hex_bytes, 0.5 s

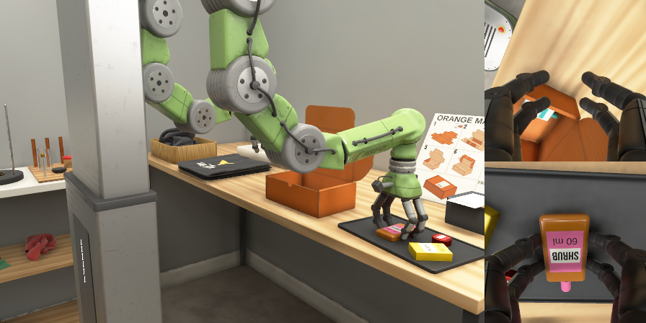R 379 371 928, 0 100 1, -50 -1 87, 49, tips 18 -32 146, 18 32 146, -18 32 146, -18 -32 146. L 76 235 1356, 4 100 7, 42 -8 90, 37, tips 18 26 146, 18 -26 147, -18 -26 146, -18 27 147. Base. Camera 1211, 0 21 98, 100 1 0

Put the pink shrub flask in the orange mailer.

80387F4208178087E5BAA800800800800800800800800800800800800800800800800800800B47800800800800800800800800800800800800800800800
